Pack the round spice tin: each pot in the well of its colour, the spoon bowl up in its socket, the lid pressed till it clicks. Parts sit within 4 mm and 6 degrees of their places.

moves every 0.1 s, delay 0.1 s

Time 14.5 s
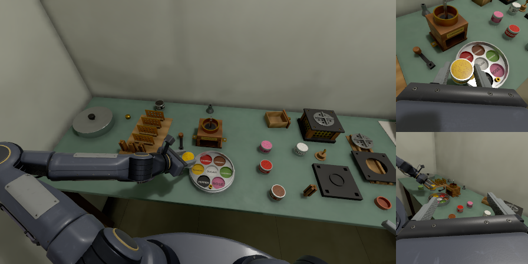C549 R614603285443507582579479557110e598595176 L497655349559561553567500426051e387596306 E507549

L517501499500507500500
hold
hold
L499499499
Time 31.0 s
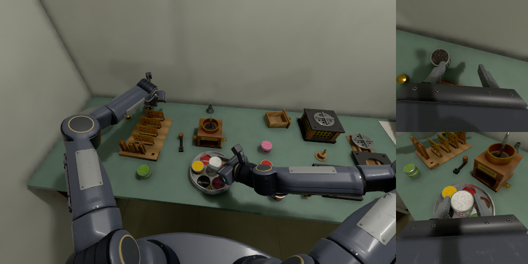C550 R518657345445558561574500567051e622595292 L450661441497579562600500504072e420602334 E507549

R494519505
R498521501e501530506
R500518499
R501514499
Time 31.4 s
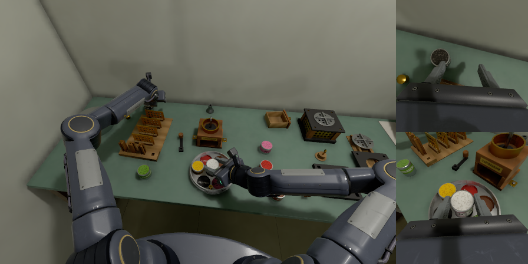C550 R517666346445557561574500567051e621608296 L450661441497579562600500504072e420602334 E507549

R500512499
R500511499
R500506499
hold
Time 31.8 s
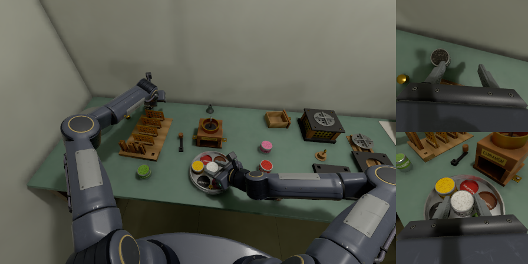C550 R517670346445557561574500567051e622612297 L450661441497579562600500504072e420602334 E507549

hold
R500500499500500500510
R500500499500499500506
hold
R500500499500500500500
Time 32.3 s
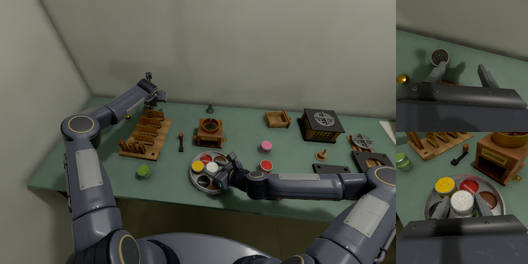C550 R517670346445557561574500567060e622613296 L450661441497579562600500504072e420602334 E507549

L493499499
L480499499
L468499498
L462499498
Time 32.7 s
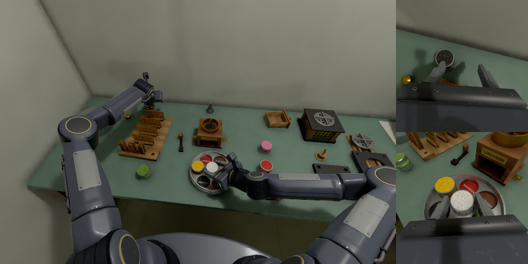C550 R516670346445557561574500567057e622613296 L444662441497579562600500504072e419602333 E507549

L470504502
L485512509
L497517513
L501516513
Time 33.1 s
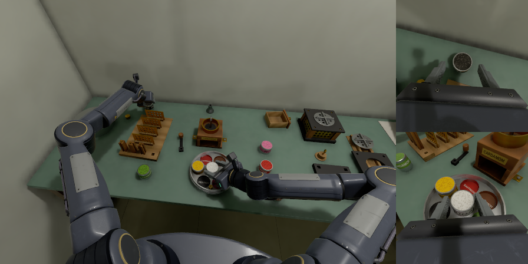C550 R517670346445557561574500567057e622613296 L434666444498579561600500504072e417607333 E507549

L500513511
L500511509
L500508506
hold
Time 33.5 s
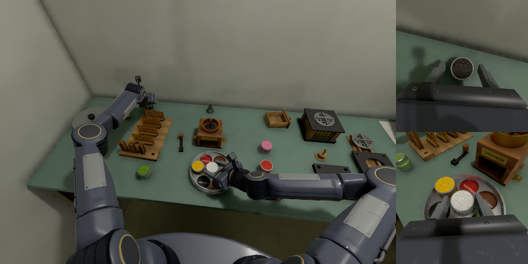C550 R517670346445557561574500567057e622613296 L434671449498579561600500504072e422612335 E507549

hold
hold
L500499498500500500475
L500500499
hold
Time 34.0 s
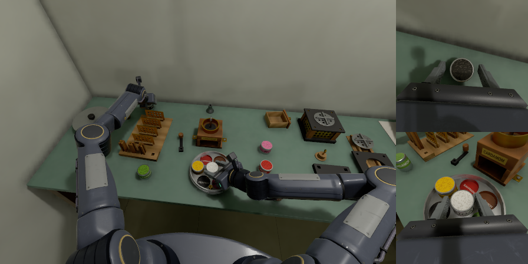C550 R517670346445557561574500567057e622613296 L434672449497579562600500504072e423614336 E507549

L500499499
hold
hold
hold
L500498499500500500494
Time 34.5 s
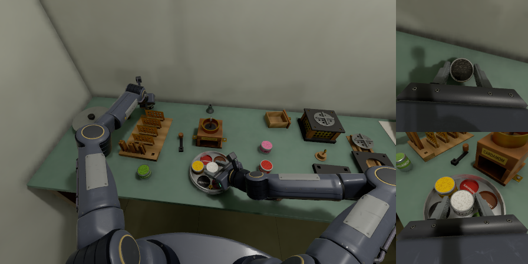C550 R517670346445557561574500567057e622613296 L434672449498579561600500504051e423614336 E507549

hold
L501499498
hold
hold
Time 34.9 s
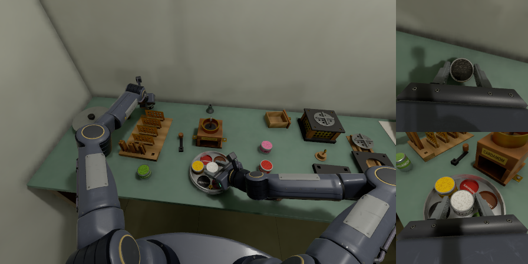C550 R517670346445557561574500567057e622613296 L434672449498579561600500504051e423614336 E507549

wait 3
R501500499
L501498498
hold
hold
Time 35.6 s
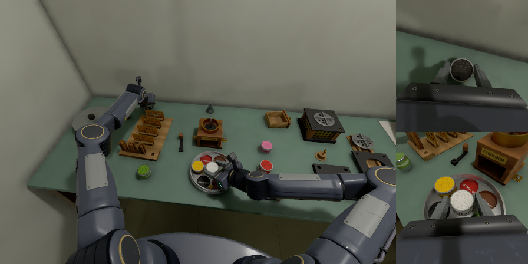C550 R517670346445557561574500567057e622613296 L434672449498579561600500504051e423614336 E507549

hold
R501489499 L500491499
R504481501500501500500 L501482497
R520481507500507500500 L506469490501501500500
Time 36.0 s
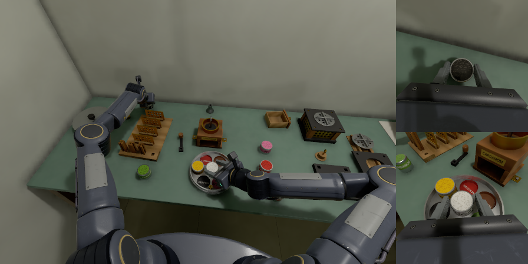C550 R517668346445557561574500567057e622611296 L434670449498579561600500504051e423613336 E507549

R538487513499513500515 L512462481
R553491518498518499500 L517456473500502500500
R558495520498519498500 L521457469499502500500e482467483
R555495519498519499500 L524462464499503500500
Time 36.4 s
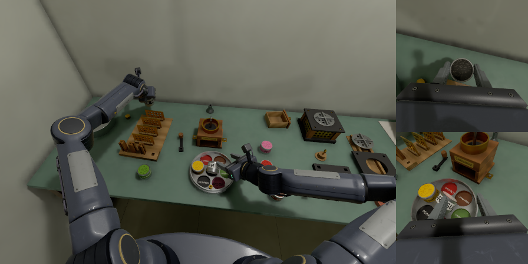C550 R534663352458559569586501551070e626602288 L440654441499578562600500502051e416601331 E507549

R552496517498519499500 L526469461500503500500
R552497517498520499500 L529477457500503500500
R553498517499520499500e506496485 L530484454500503500500
R555499517499520499500e505497486 L532491452499503499500
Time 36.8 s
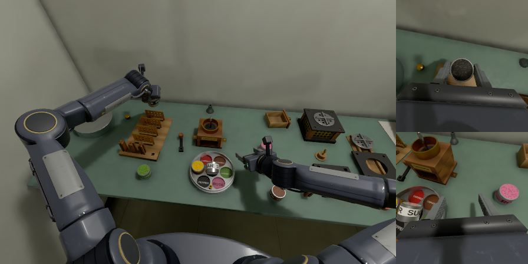C550 R556661360479562576597501525072e630596279 L451642424501578562600501498051e409587323 E507549

R554500516498519499500e503494489 L532497452499503499500
R546500513498516499500e501496494 L532500453499504500500
R537500510499513499500 L532499451500504500500
R520499505500508500500 L532499451500503500500
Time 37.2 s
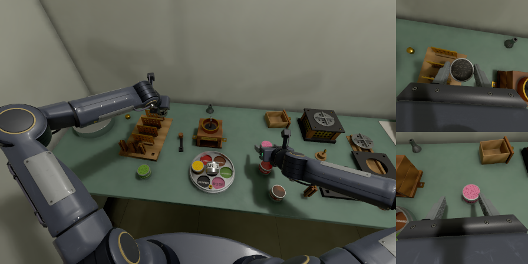C550 R577662366500564577600500500072e632594273 L464641404504579562600501493051e407577316 E507549

R507499501500503500500 L532500452500503500500
L532500452499503500500e506489495
L532501452499503499500
L532504452500503499500
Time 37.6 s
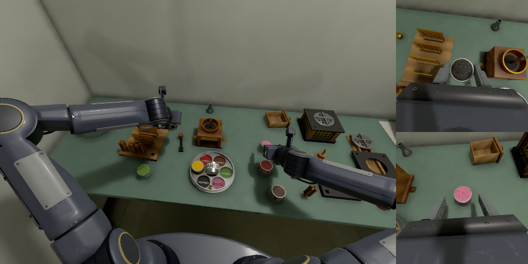C550 R581662367503564577600500495072e632594273 L477641384506579561599501489051e409569311 E507549

L531506453500504500500
L531509452500504500500e515497510
L530511453500503500500e518502515
L531514453500503500500e523505521
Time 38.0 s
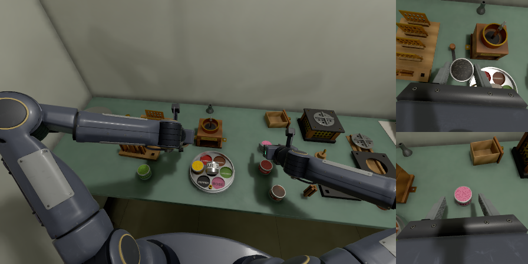C550 R581662367503564577600500496072e632594273 L492645361510578561599500484051e416566315 E507549

L530516455499503500500e528508524
L530518454499503500500e535511527
L529519455500503500500
L524516462500502500500
